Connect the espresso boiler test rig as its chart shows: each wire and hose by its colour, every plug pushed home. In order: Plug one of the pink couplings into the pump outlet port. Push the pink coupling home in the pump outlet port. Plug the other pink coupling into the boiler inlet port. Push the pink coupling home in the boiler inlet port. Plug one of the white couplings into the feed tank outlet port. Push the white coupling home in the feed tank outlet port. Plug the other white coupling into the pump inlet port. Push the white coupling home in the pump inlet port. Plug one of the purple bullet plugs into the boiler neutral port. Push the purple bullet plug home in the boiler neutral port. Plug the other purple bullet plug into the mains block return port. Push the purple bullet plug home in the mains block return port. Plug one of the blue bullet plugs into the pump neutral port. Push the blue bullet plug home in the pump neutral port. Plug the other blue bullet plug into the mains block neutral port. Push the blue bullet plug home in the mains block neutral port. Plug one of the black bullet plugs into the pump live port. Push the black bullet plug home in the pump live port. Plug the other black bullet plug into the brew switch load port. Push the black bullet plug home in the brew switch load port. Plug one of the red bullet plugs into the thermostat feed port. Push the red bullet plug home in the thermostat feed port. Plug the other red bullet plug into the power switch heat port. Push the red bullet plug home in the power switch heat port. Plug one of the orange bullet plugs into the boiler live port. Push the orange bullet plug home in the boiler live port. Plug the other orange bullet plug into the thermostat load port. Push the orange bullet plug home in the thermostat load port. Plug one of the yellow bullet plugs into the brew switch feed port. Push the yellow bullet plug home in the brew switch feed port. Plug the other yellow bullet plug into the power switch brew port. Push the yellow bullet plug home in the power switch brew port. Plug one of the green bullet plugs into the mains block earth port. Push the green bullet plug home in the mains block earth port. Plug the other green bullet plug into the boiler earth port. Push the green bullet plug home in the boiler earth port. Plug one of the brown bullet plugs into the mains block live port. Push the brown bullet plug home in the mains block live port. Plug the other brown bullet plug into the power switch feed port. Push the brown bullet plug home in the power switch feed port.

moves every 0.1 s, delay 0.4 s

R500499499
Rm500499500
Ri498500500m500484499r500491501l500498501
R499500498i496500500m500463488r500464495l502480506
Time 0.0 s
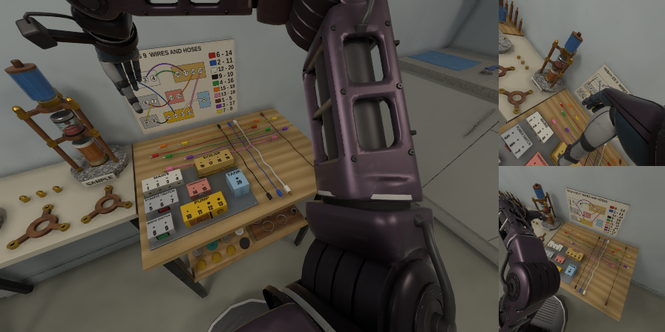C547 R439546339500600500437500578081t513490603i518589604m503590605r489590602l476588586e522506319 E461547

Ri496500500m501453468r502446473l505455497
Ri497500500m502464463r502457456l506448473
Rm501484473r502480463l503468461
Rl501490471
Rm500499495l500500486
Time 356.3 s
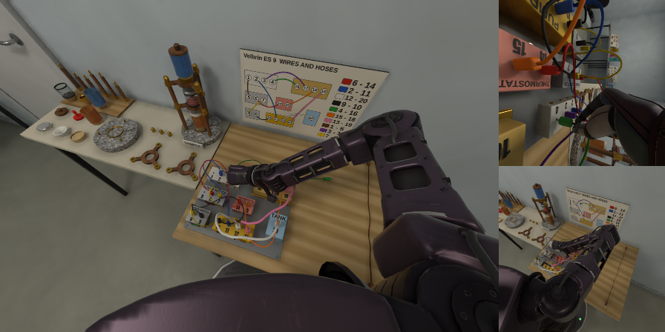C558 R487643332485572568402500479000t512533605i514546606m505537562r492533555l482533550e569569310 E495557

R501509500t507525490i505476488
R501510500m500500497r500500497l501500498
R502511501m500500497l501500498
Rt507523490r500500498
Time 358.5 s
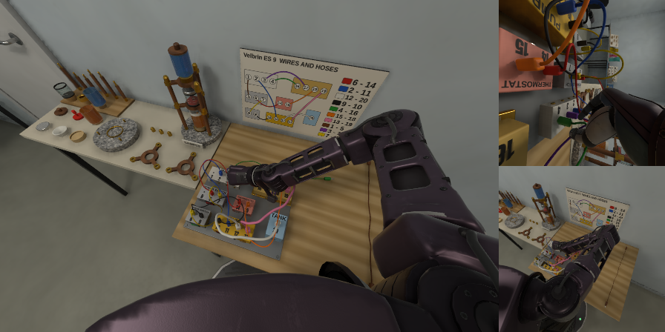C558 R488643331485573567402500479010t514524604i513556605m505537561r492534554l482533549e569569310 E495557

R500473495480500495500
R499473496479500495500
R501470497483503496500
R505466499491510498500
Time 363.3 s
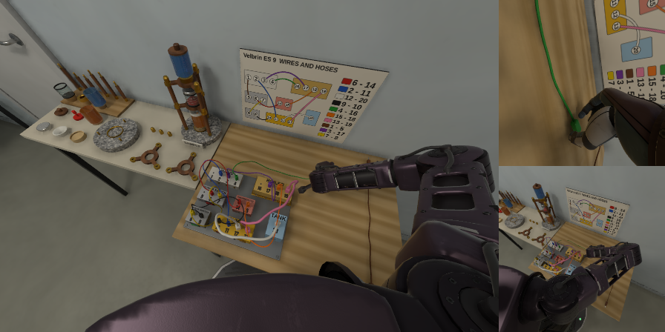C558 R575660338556583499501500600015t512520604i513559606m505537562r492534555l482533550e592574292 E495557

Rt500505500i500494500
Rt500504500i500494500
Rt500504500i501494500
Rt500504500i501494500
Rt500505500i501493500
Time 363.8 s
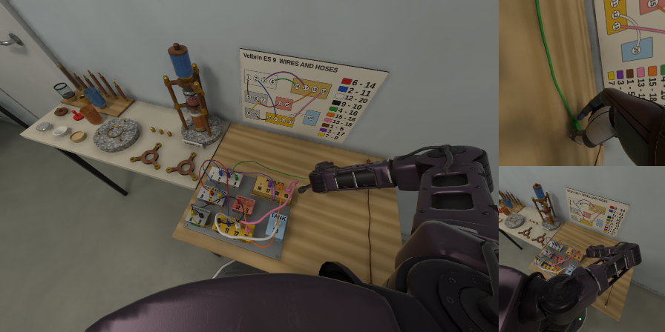C558 R575660338556583499501500600010t513523605i513555606m505537562r492534555l482533550e592574293 E495557

Rt501505499i501493498l501500499
Rt501510496i502488495m500500498r500500498l501500498
Rt502515494i503484493m500500497
Rt502516494i503486494r500500497l501500498
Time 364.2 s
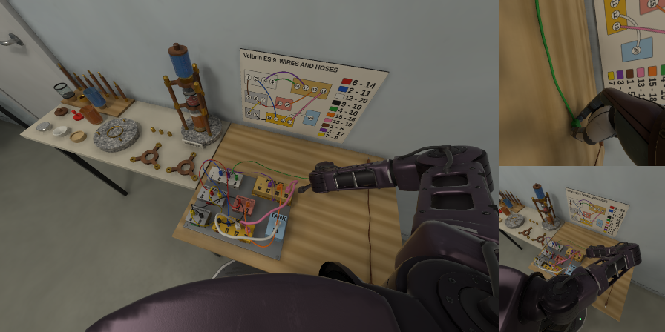C558 R575660338556583499501500600004t513527605i513549606m505537562r492534555l482533550e592574293 E495557

Rt502517494i502485494m500500497l501500498
R499501499r500500498
Rm500500497r500500498l500500498
hold
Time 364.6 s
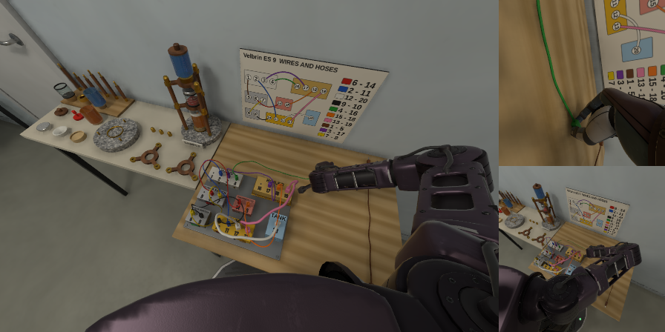C558 R575660338556583499501500600002t513527604i514547606m505537560r492534554l482533549e592574293 E495557

Rt503515495m500500498r500500498l500500498
Rm500500498r500500498l500500498
hold
Rt504516495m500500498r500501498l500501499
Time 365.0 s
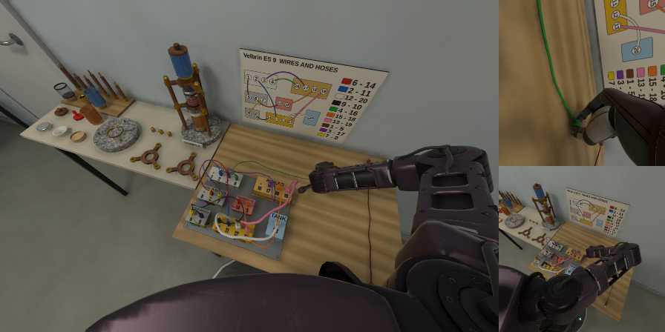C558 R575660338556583500501500600002t512528604i514547606m505537557r492534551l483533546e592574293 E495557

R499498500
R499491500
R499481500500499501500
R499471499500495505500m500501499r499501499l500501499
R500464499500491510500e527472478
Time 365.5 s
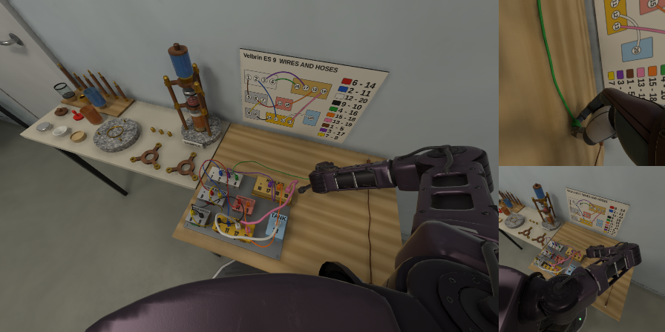C558 R575660338556583499501500600002t512528604i514547606m505537554r492534549l482533544e592574293 E495557

R500461498499488515500e531468470
R499460498499487516500e530470465
R498460499498487517500e527474462
R497460500497487516500e522478464
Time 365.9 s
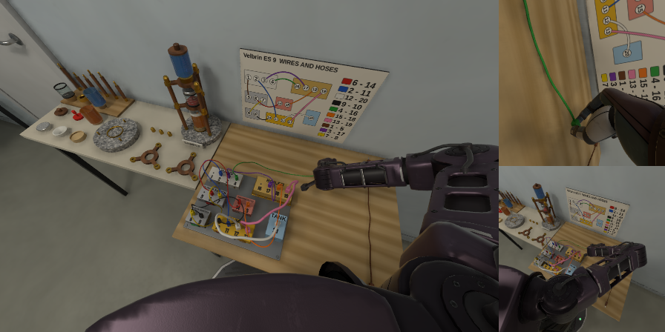C558 R575653338552585501498500600002t514528604i514548606m505538553r492535548l482534543e595570290 E495557

R495461500496487516500e517482468
R491463500495486516500
R485465501495486516500
R478468502494486516500
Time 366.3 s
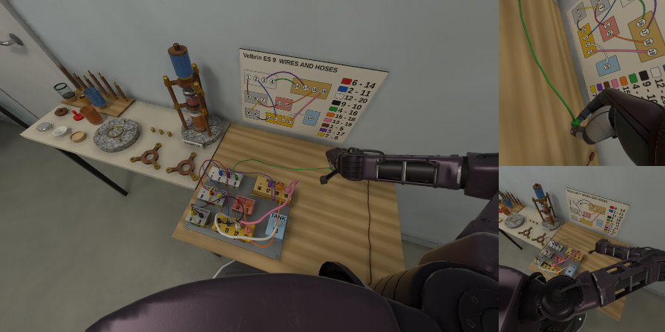C558 R574638338533594507481500598002t514528604i514548606m505538553r491535547l482535543e606559278 E495557

R472475503493487516500
R468481504493487515500
R464488504492487515500
R462493504492486514500t501515495r500501499
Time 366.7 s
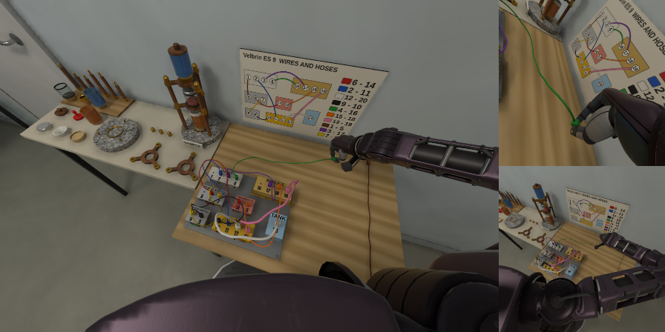C558 R570624338512599505463500593002t514528604i514548606m505538553r491535547l482535543e611553268 E495557

R461497504491486514500
R461499503490486514500
R462500502489487513500
R461500500489487513500
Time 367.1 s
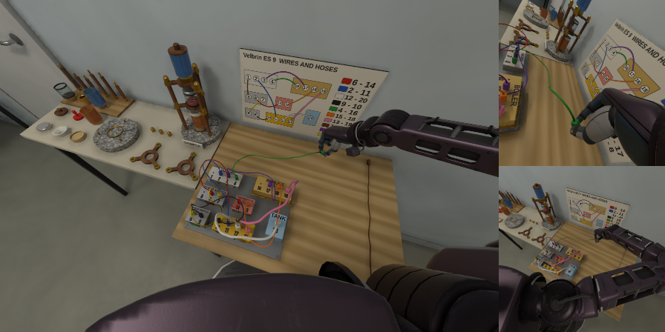C558 R559618339494600497450500586002t514528604i514548606m505538553r491535547l482535543e610550271 E495557

R460500498488487513500
R460501496488486512500
R462501492488486511500
R464501488487487510500
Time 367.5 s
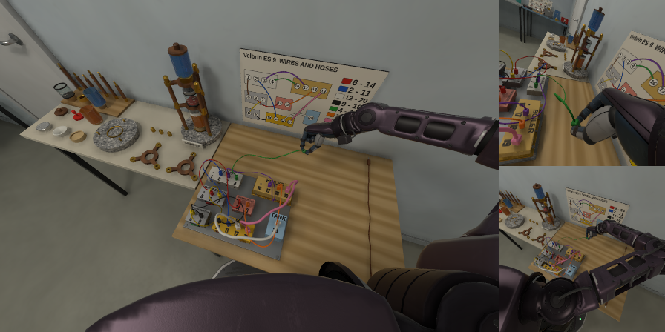C558 R542617340477595479433500574002t513528604i514548606m505538553r491536547l482535543e605551281 E495557

R466501483487487510500
R467501480486487509500
R468503479486487508500
R469507480485487508500
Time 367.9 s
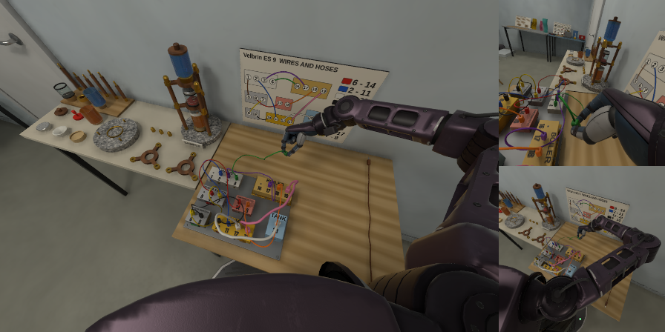C558 R529617338469587462422500562002t513528604i514548606m505538553r491536547l482535543e597557291 E495557

R476518485485487507500e472533513
R485529491486488506500e467539512
R493535496489490504500
R497533499492493503500
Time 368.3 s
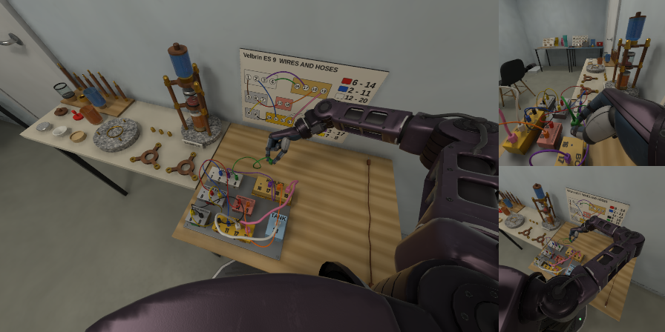C558 R515618330468572439411500546002t513528604i514548606m505538553r491536547l482535543e589563298 E495557

R499527499
R499522498
R499512498
R499505499
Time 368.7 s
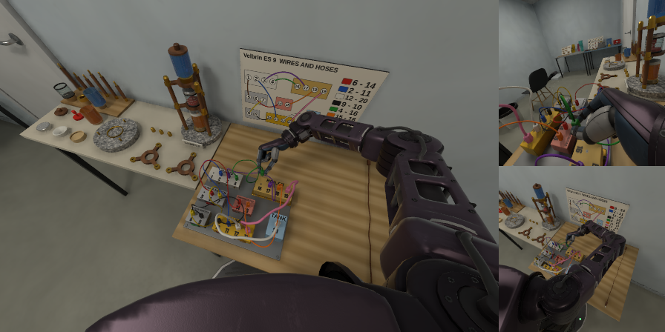C558 R510628326474558423405500532002t513528604i514548606m505538553r491536547l482535543e578576303 E495557

hold
hold
hold
R499505501499500500500
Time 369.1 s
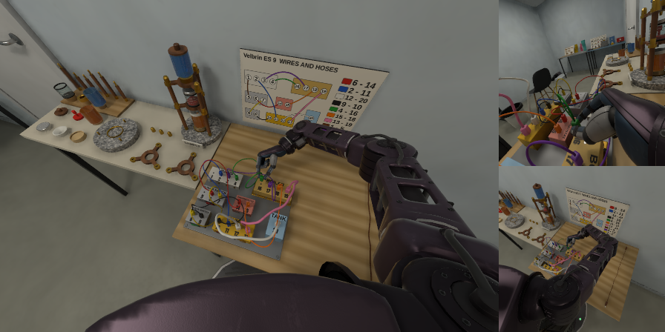C558 R510636326475556421405500530002t513528604i514548606m505538553r491536547l482535543e572582304 E495557

R498510502497500501500
R498512501
R498508500
R499505499
R499504499
R499504499
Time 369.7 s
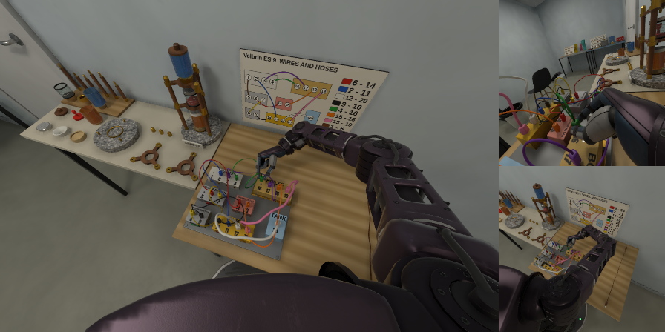C558 R510638327475555420405500530002t513528604i514548606m505538553r491536547l482535543e569584304 E495557

R499503499
R499503499
hold
R499502499
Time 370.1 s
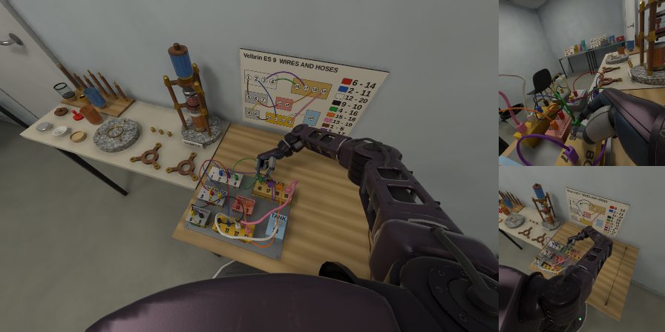C558 R510640327474554420405500531002t513528604i514548606m505538553r491536547l482535543e567586304 E495557

hold
hold
hold
R500501499t500518493i503482492
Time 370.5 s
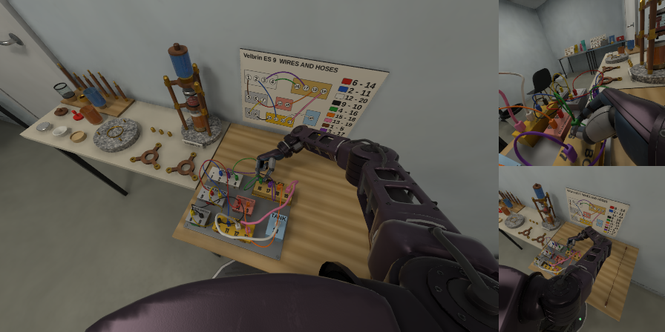C558 R510641327474554420405500530002t514528604i514548606m505538553r491536547l482535543e566587304 E495557

R501502499i503481492
R501503498
R501504498
R500505498
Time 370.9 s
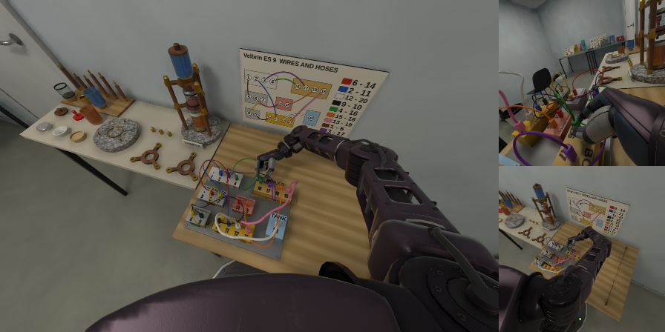C558 R509642327474554420405500530002t514528604i514547606m505538553r491536547l482535543e566587304 E495557

R500505498
R499504499
hold
hold
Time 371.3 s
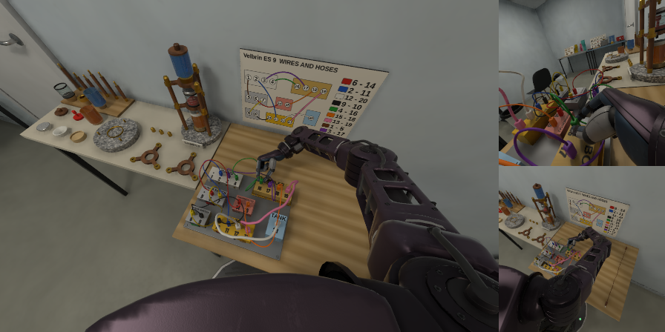C558 R510643327474554420405500530002t514529604i516548606m505538553r491536547l482535543e565587304 E495557

hold
R499501499t501509497i500489496
R499500499t499500500i500499500
R499499499t500498500i500502500
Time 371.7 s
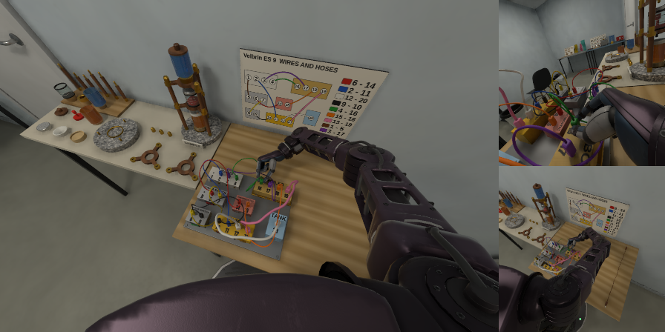C558 R510643327474554420405500531001t514529604i516548606m505538553r491536547l482535543e565588304 E495557

R499498499t500496500i500504500
Rt500496500i500504500
R499496499
R499492499t499500500i499503499m500499504r500500501l500498502
R499487498t499505500i498494499m500498510r500498509l500498507
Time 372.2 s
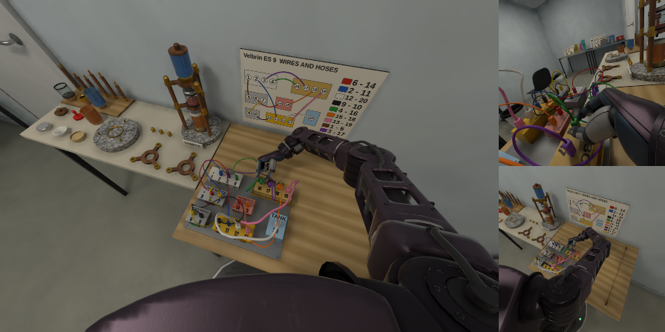C558 R510643327474554420405500530005t514527604i516550607m505538553r491536547l482535543e565588304 E495557

R499486498i498492499
R499489498t500505500i499494500
R499493499t500504500i500494499
Rt500504500i500495499
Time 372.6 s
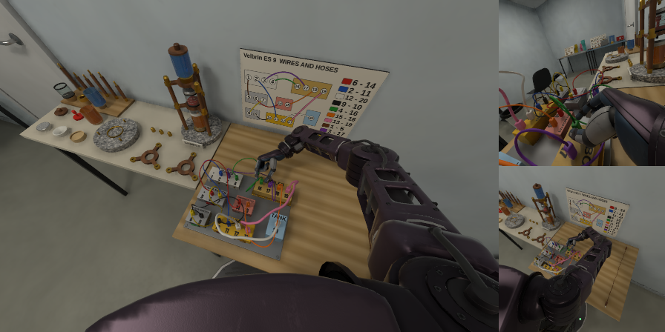C558 R510642327474554420405500530009t514524604i516553606m505538553r491536547l482534543e566587304 E495557

Rt499504500i500495499
R499500499t500505500
R499502499t500506500i501495499e498498502
R499504499t500507500
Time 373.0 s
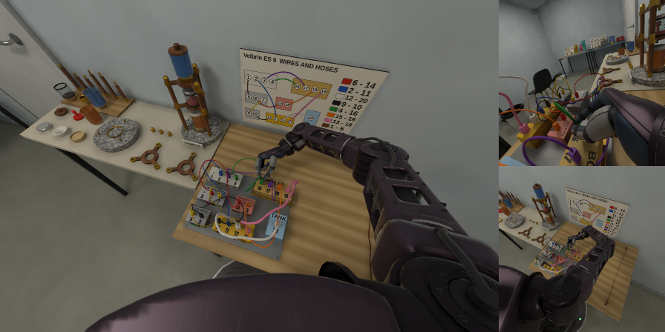C558 R510638326474554420405500530000t513530604i514545605m505536562r492534556l482533550e569585304 E495557

R500506499t500505499i501494498
R501507499t500509497i501491497
R501507498t500518494i503482493m500500498r500500498l501500498
R501508498t500526489i504476488m500500497
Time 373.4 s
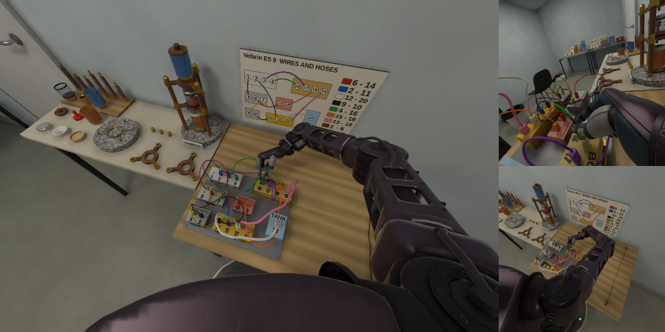C558 R510638327474554420405500531000t513533606i514545606m505536562r492534556l482533550e569585304 E495557

R501509498t501528489i505476488r500500497
R502510499m500500497l501500498
R502510499i504476488m500500497r500500498
R502511499r500500498l500500498
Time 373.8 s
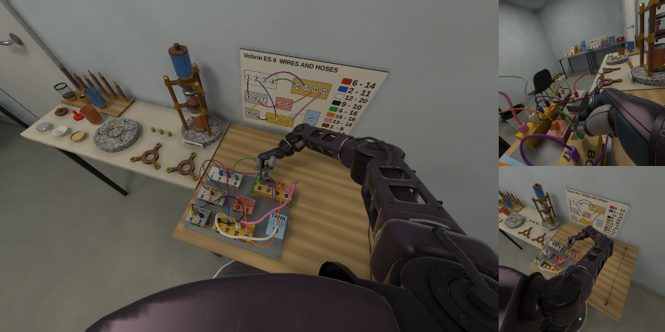C558 R510639327474554420405499530000t515533606i514543606m505536561r492534555l482533549e568585304 E495557

Rm500500497r500500498l500500498
Rr500500498
Rm500500497r500500498l500501498
Rr500500498
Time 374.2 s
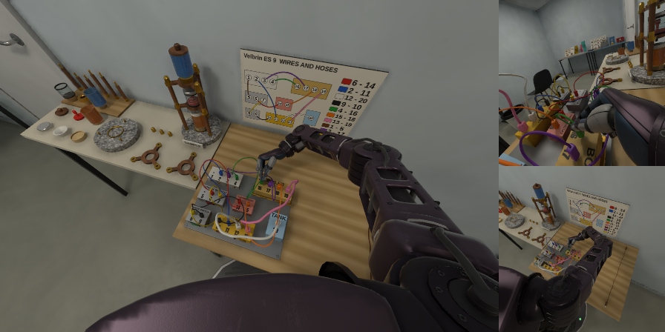C558 R511640327474554420405499531000t515534606i514543606m505536558r492534552l483533547e567586305 E495557

Rm500501498r500501498
R500504499l500501499
R498501499r500501499
R498498499t500523490i504479489
R498498499t499511495i501491495m500499504r500500502l501499503
R499498499t498496498i499505499m500500505r500499505l500499503
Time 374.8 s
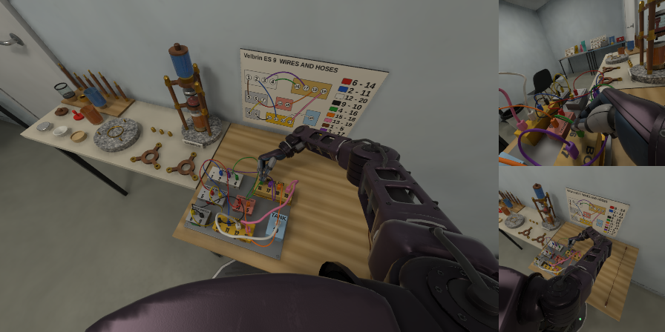C558 R511641327474554420405499531000t515534606i515543606m505537554r492534549l482534544e567587305 E495557

R499498499t498491499i499509500m500498507l500499505
R499497500t498490499i499509500m500500503l500499504
R499496500m500500502r500500502
R500494502t499497500i499503500m500500502r500500502
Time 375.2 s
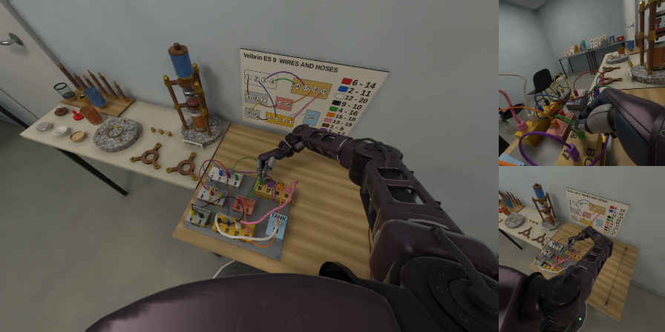C558 R510640327474554420405500530000t515534606i514544606m505537554r492535548l482534544e567586304 E495557

R502490506t499500500i500501500m500500502l500500501
R504487512502500499500t500496500i500505500m500500502r500500502
R504484515507500498500
R504482514512500496500
